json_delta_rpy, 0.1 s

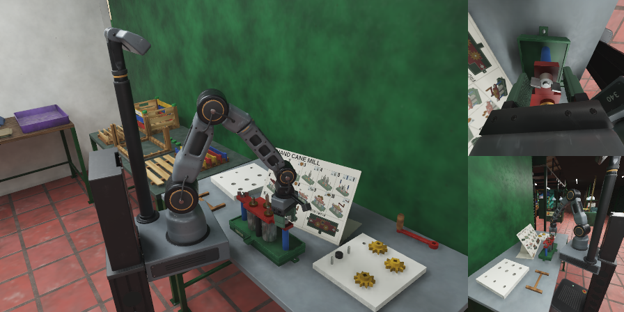R 402 -86 165, -1 0 -100, -87 -49 1, 56. Base. Camera -99 -1101 918, 28 87 -40, 94 -33 -7

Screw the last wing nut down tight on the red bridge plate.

{"arm": {"rotation": {"roll": 0.0, "pitch": 0.0, "yaw": 11.9}}}
